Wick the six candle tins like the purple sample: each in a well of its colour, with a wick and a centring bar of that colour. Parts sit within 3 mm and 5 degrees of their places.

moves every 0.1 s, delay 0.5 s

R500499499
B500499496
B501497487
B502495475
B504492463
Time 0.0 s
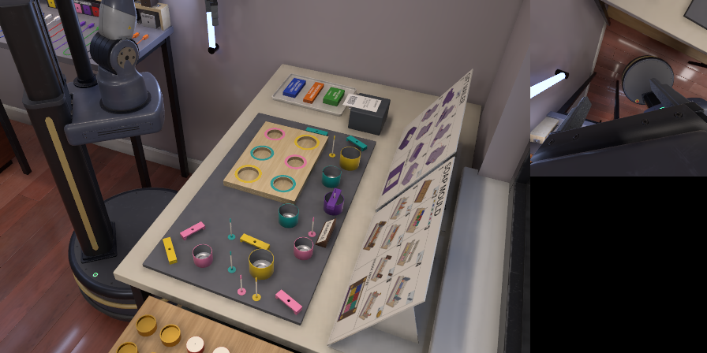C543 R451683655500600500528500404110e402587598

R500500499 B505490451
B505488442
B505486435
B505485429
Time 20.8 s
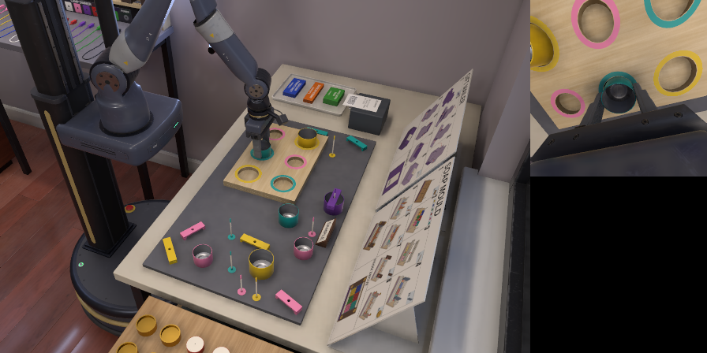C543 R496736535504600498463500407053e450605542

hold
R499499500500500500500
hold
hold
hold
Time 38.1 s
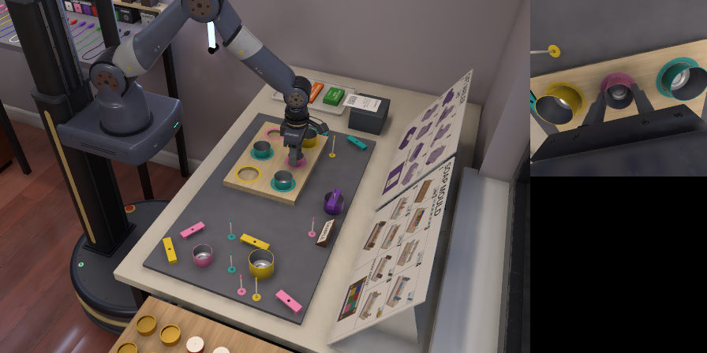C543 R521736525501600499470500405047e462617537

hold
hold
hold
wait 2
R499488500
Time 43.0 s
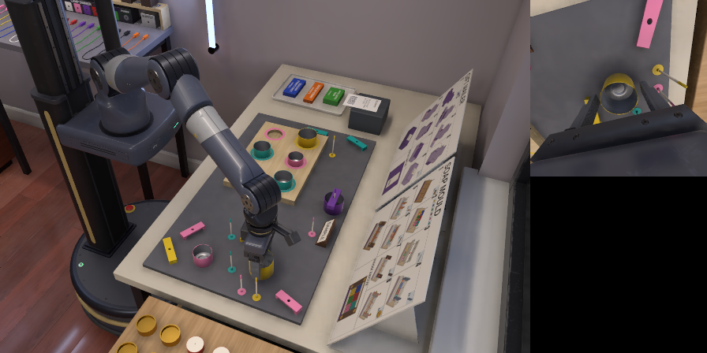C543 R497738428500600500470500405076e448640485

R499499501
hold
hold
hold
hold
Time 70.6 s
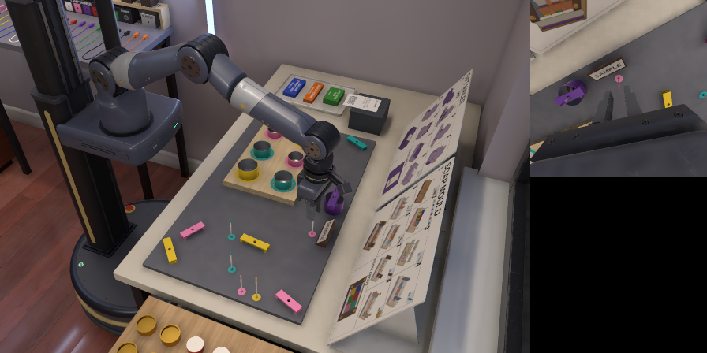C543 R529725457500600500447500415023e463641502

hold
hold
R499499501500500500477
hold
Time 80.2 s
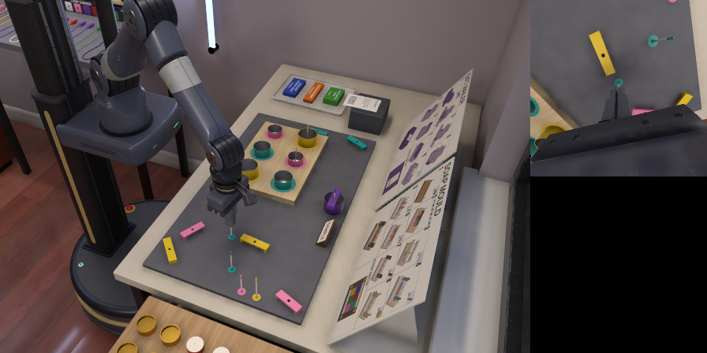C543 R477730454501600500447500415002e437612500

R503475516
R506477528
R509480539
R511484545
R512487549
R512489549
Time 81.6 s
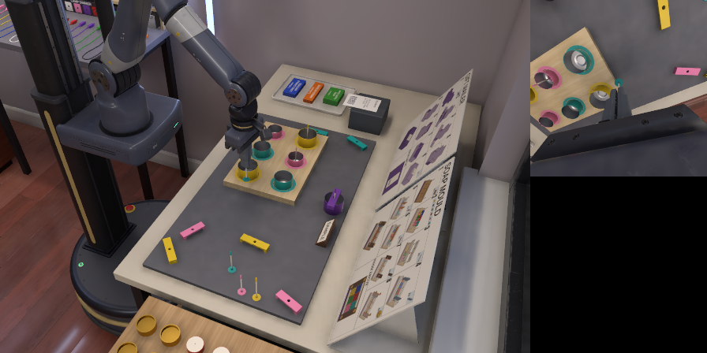C543 R487712498500600499447500415002e433596528

R510505543
R508509535
R505513522
R502514510
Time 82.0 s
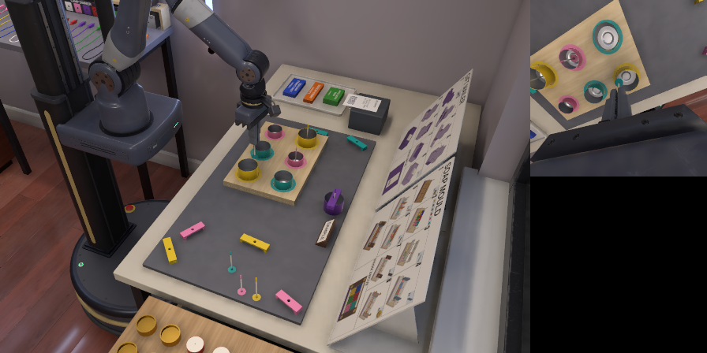C543 R492711519500600499447500415002e433594537

R500509503
hold
hold
hold
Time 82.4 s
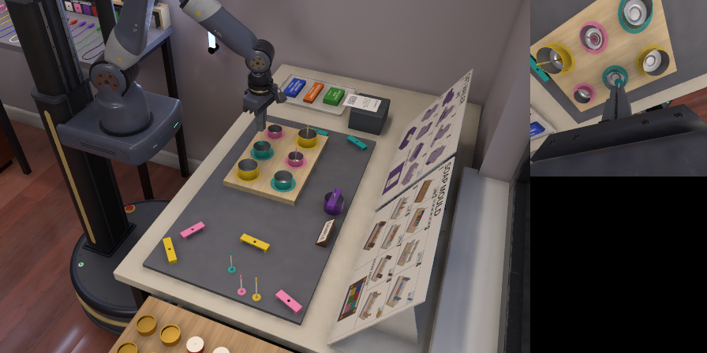C543 R496714534500600499447500415002e436595542

hold
hold
R500499499
hold
hold
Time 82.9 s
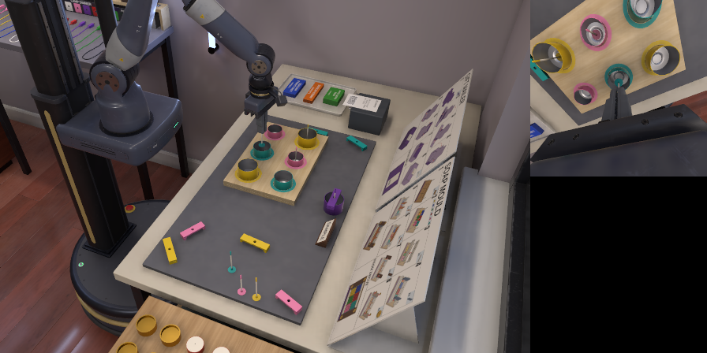C543 R496717536500600500447500415002e439596543

R499500499
hold
R499501499
R499506500
R499512500
R499516500
R499518500
R499513500
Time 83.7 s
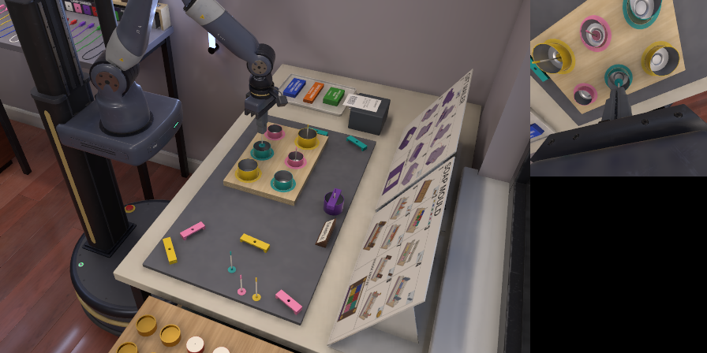C543 R496717535501600500447500415002e439596543

R499508500
R499504500
R499503500
hold
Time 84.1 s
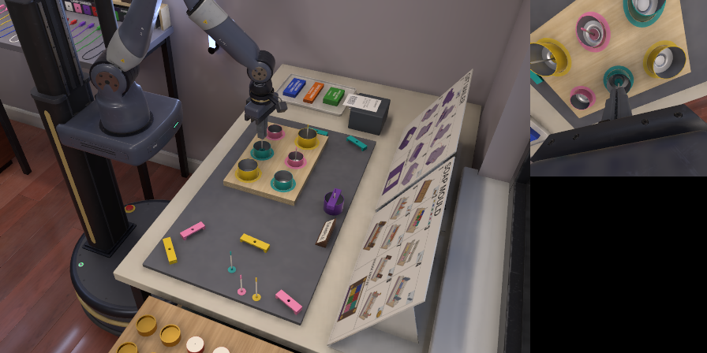C543 R496724535500600500447500415002e443599543

R499500499500501500516
hold
hold
hold
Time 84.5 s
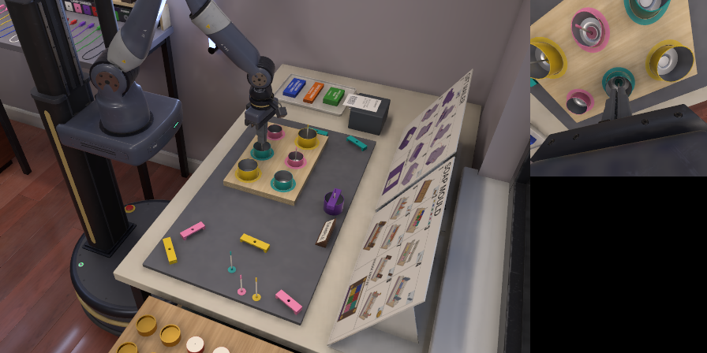C543 R496727535501600500447500415002e445601542

hold
hold
R499487500
R499476498500499500505
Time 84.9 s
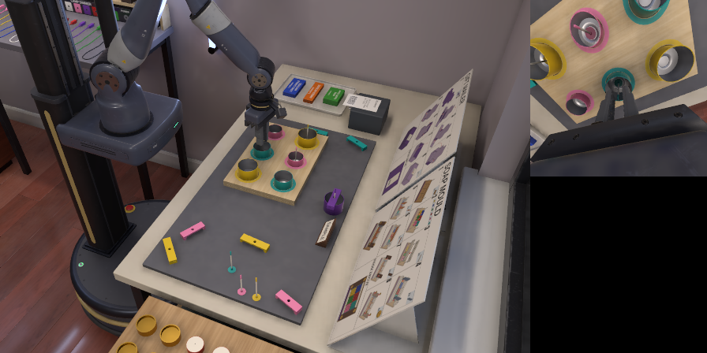C543 R496727535500600500446500416018e445601542

R498474490
R496478480
R494483466
R492487454
R490492450
R490495449
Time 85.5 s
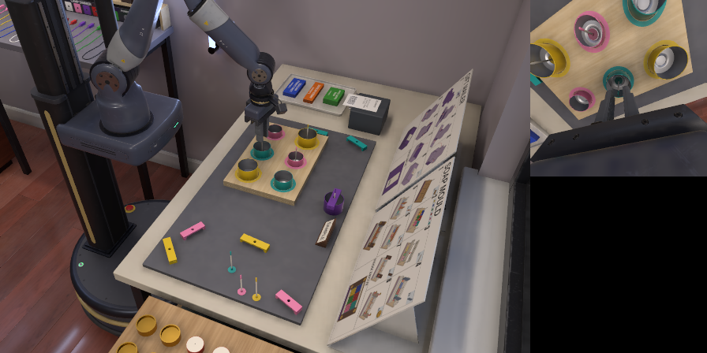C543 R496721535500600500447500415023e440597542

R490497449
R490498448
R490499448
R490500448
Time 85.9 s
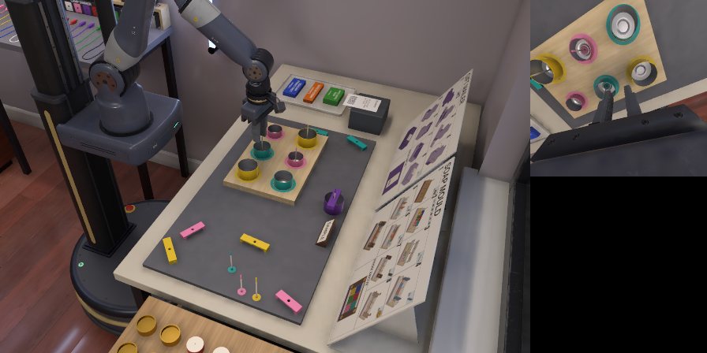C543 R494714521500600500447500415023e436596537

R490500449
R490500449
R490501449
R490502449
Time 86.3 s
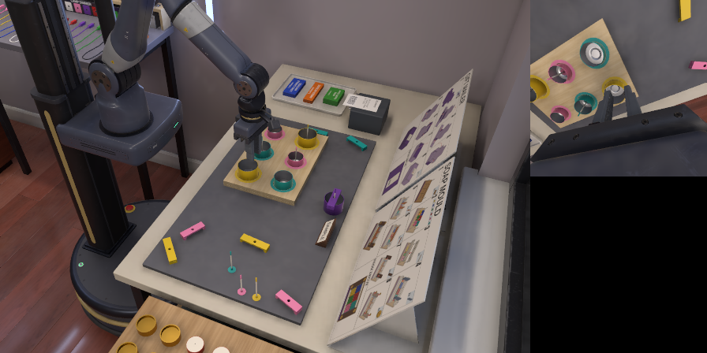C543 R490713499501600500447501415023e435597527

R491503449
R491504449
R490505449
R490506450
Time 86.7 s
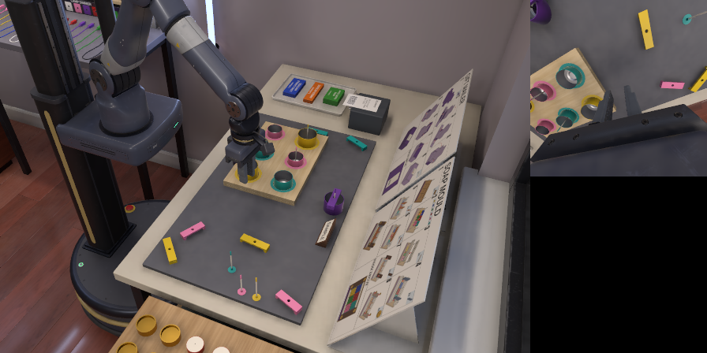C543 R486713476500600501447501415023e435601516

R491509453
R492513458
R494515470
R497514483
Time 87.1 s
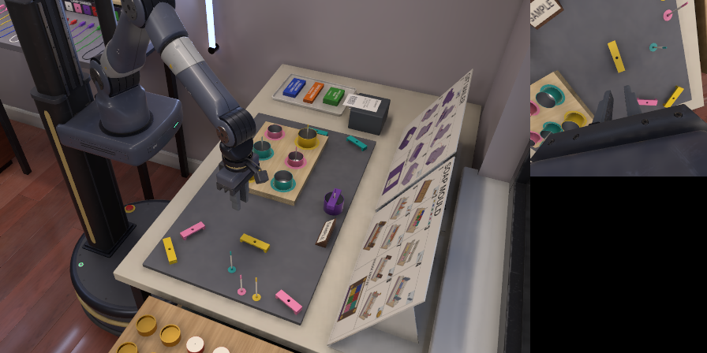C543 R482715451500600501447501415023e435610501

R499507494
R499501499
R499499501
hold
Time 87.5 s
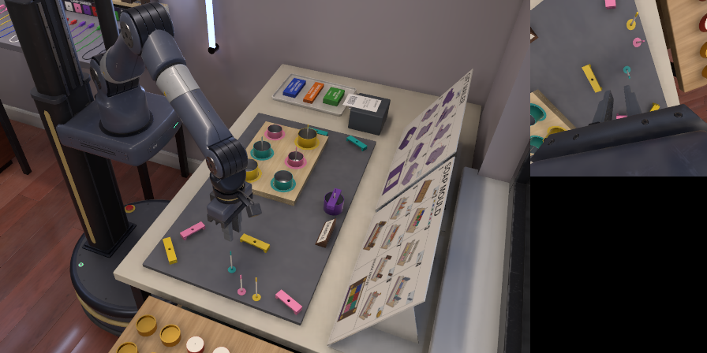C543 R479719433500600501447501415023e435618492

hold
hold
R500499502
hold
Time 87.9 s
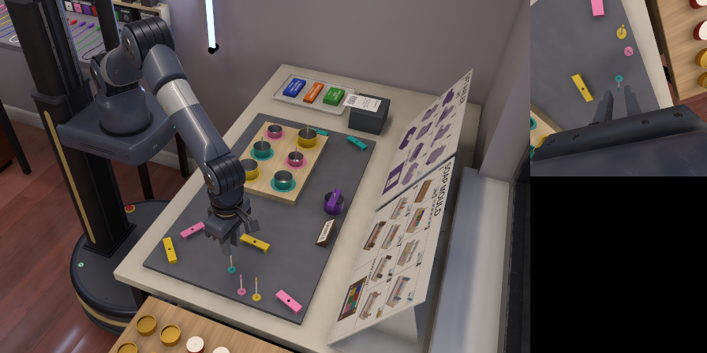C543 R478723428500600500447500415023e436622488

hold
R499499501
hold
hold
R499505500
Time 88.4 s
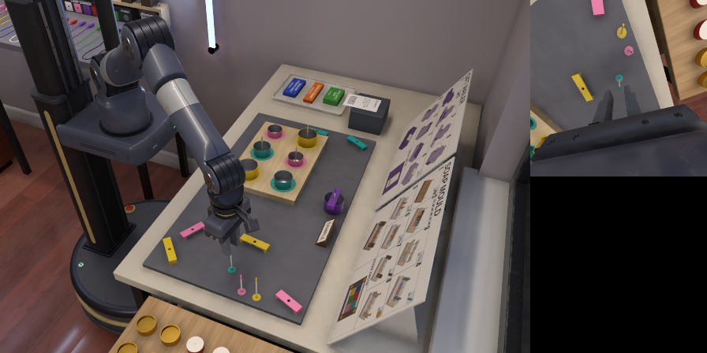C543 R478723429500600500447500415023e436622489

R499511500
R499514500
R499512501
R499509501
R499505501
hold
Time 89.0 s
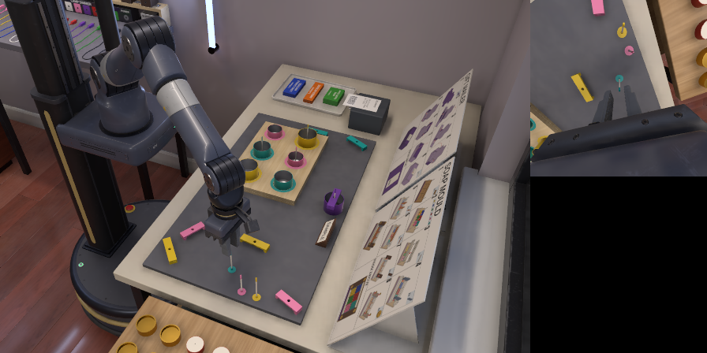C543 R478724428500600500447500415023e436622488

hold
R499500501500500500477
hold
hold
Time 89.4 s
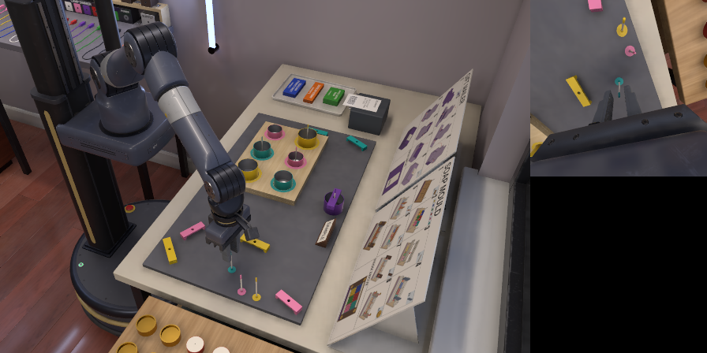C543 R478729429500600500447500415023e437625487

R500499500
hold
hold
hold
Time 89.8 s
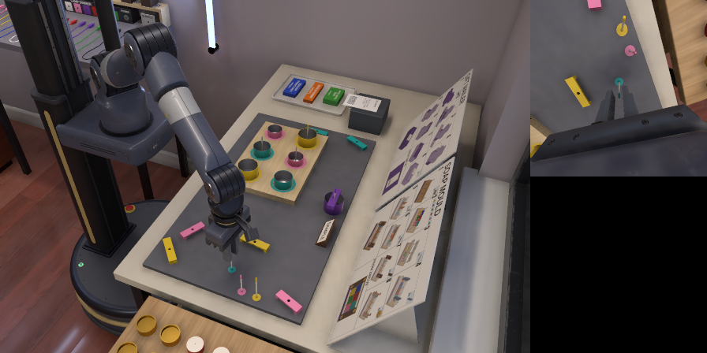C543 R478730429500600500447500415012e437625487

R500488503
R502477506
R507474518
R513477531
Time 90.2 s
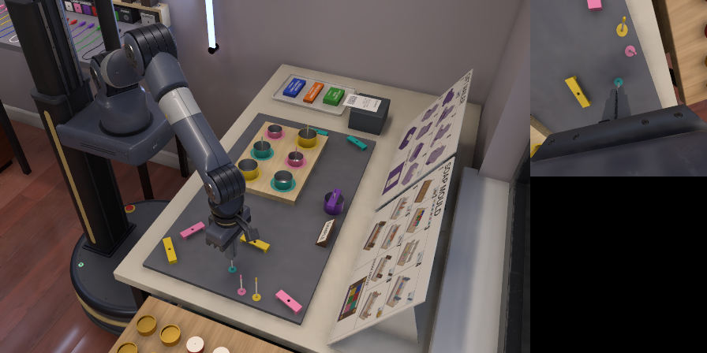C543 R478730428500600500447500415002e437625487

R519479541
R521483546
R522487549
R522489550
R522490550
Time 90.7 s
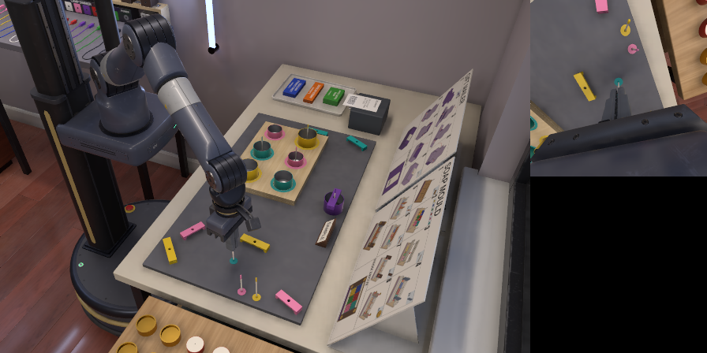C543 R481721434500600500447500415002e437618493

R522491549
R522493550
R522495550
R522496550
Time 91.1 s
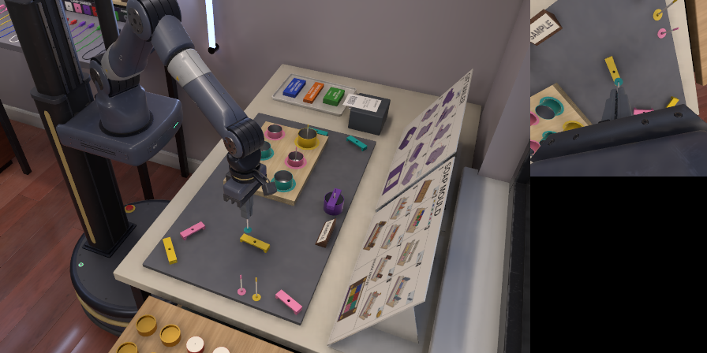C543 R490715454500600500447500415002e439609506

R522499549
R520504544
R517508537
R511513525
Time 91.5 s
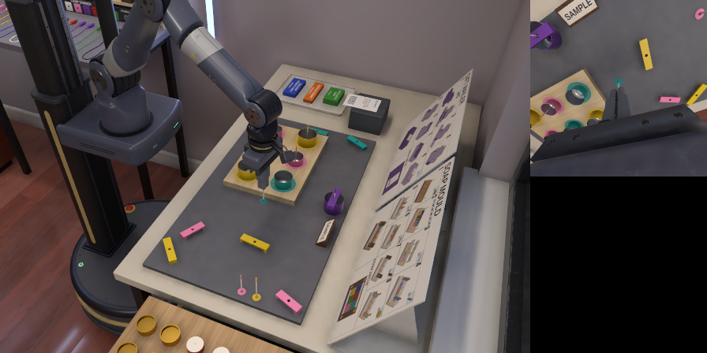C543 R500711476500600500447500415002e442605517

R505515512
R501510504
hold
hold
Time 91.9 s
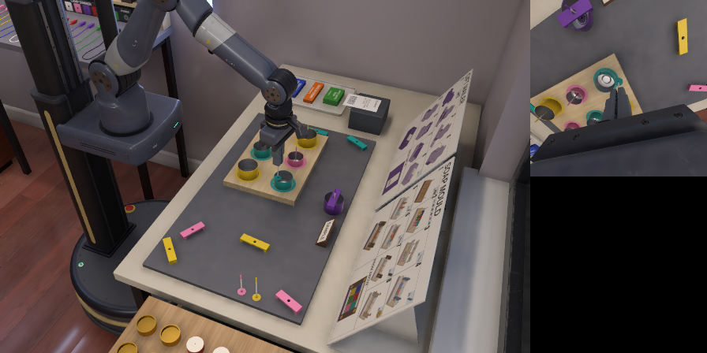C543 R509712496500600500447500415002e447605526

hold
hold
hold
R498499499
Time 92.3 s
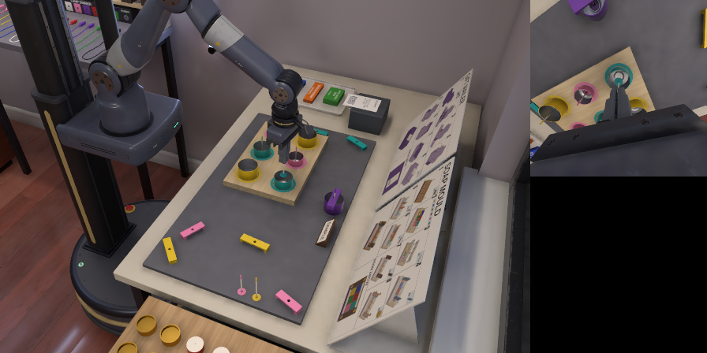C543 R511717501500600500447500415002e449607527

hold
R499500499
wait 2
R499505500
R499512500
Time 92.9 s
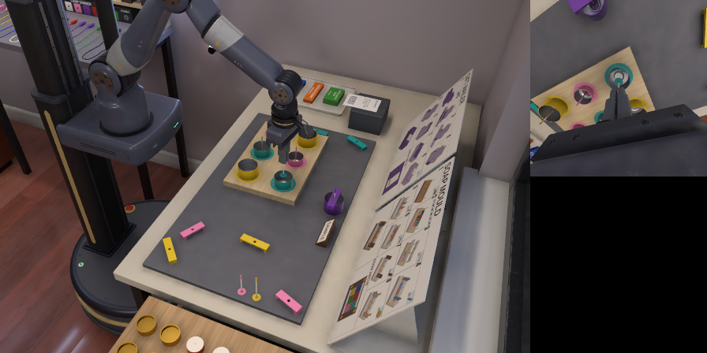C543 R511717501500600500447500415002e449607526

R499517500
R499517500
R499513500
R499508500
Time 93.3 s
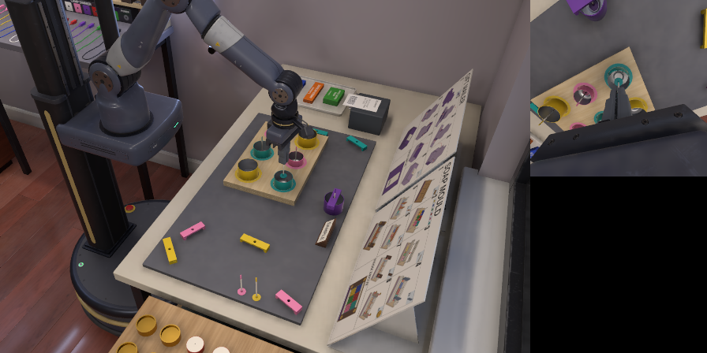C543 R511718501500600500447500415002e449607526

R499505500
hold
R499500500
R499499500500501500516
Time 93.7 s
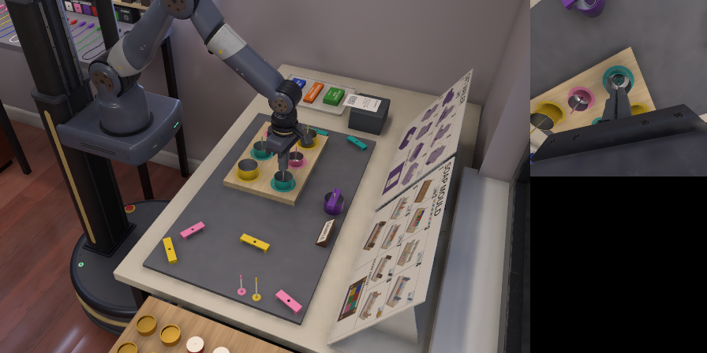C543 R511725501500600500447500415002e452610525

hold
R499499500500500500500
hold
hold
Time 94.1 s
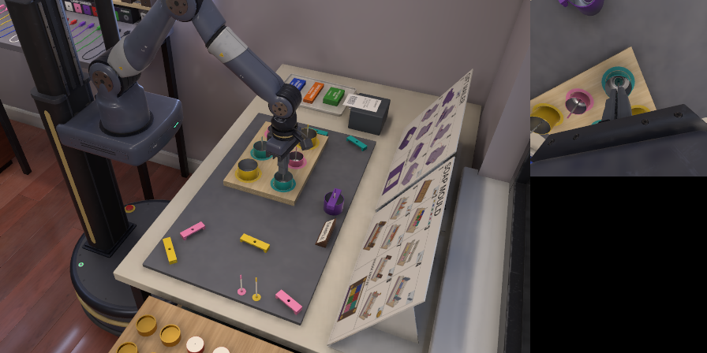C543 R511727501500600500447500415002e453611525

hold
R500487500
R499475498500500500505
R496472489
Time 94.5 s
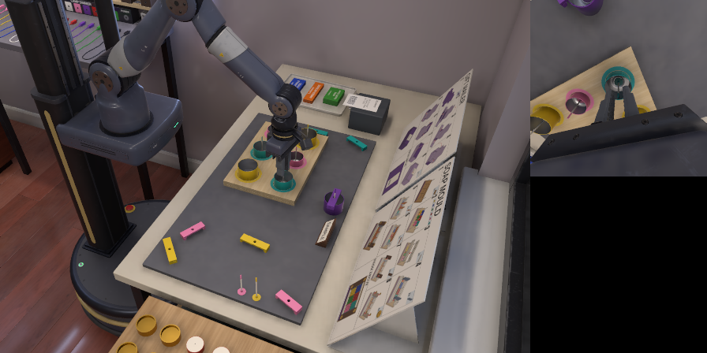C543 R511727501500600500447500416018e453611525

R492478478
R487484464
R484488452
R483493447
R483497446
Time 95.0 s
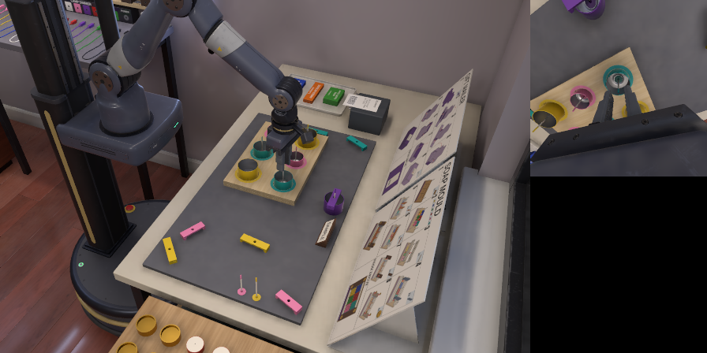C543 R511719499500600500447500416023e450608525

R483499446
R483500447
R482501447
R483501447
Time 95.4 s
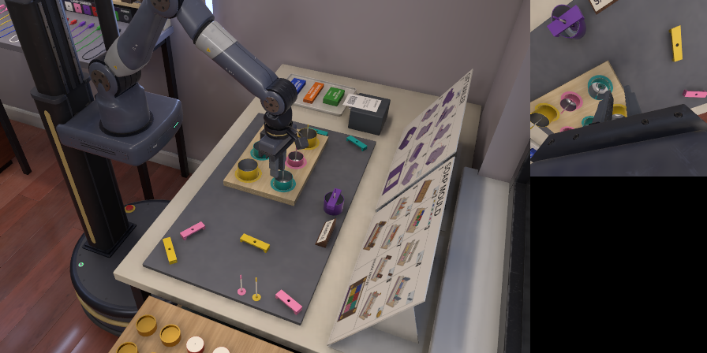C543 R505714480500600500447500415023e445608517

R483502448
R483504448
R483506447
R483507448
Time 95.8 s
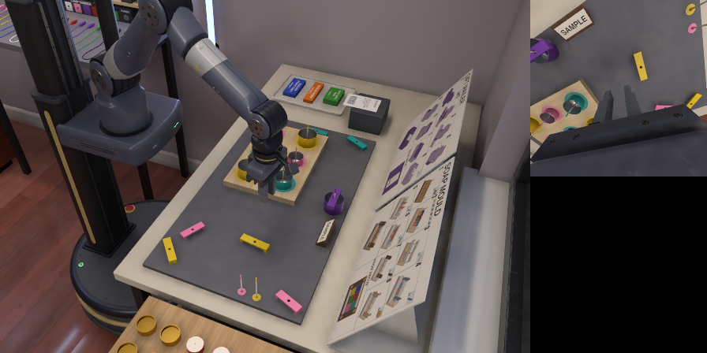C543 R499714459500600501447500415023e444611508

R484510451
R485514456
R490516469
R494515483
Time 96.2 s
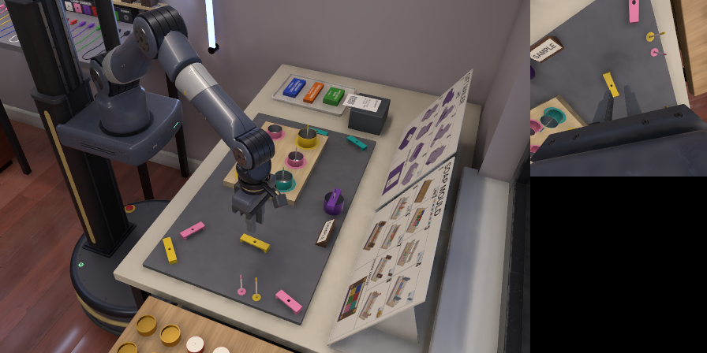C543 R491716433500600501447501415023e441623492

R498509493
hold
R499499501
hold
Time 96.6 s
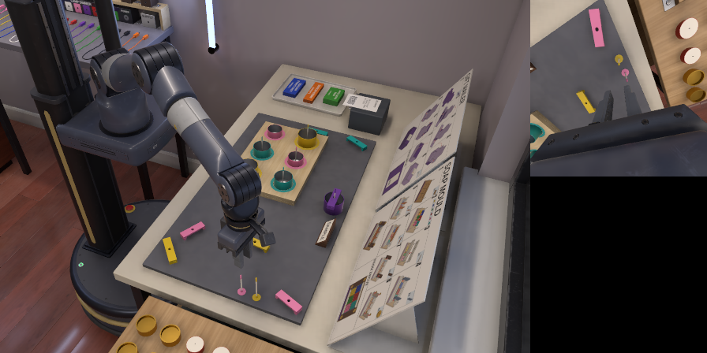C543 R486721415500600501446501416023e440634483

R499500501
R500505500
R500511500
R499513500
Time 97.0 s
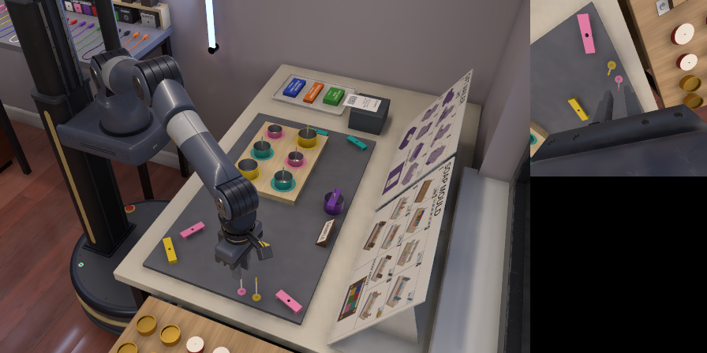C543 R485724412500600500447500416023e440640479

R499512500
R499508500
R499505501
R499502501
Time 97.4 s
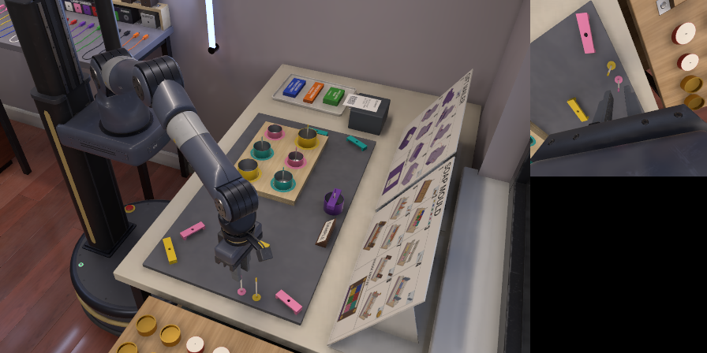C543 R485727412500600500446500416023e440642479

hold
hold
R499499501500500500477
hold
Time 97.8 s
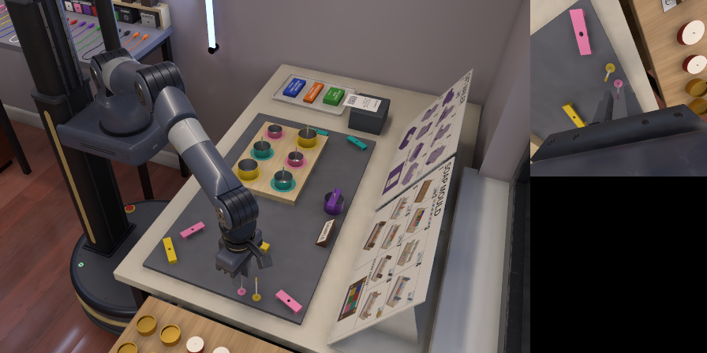C543 R485731412500600500446500416023e441644478

hold
hold
hold
hold
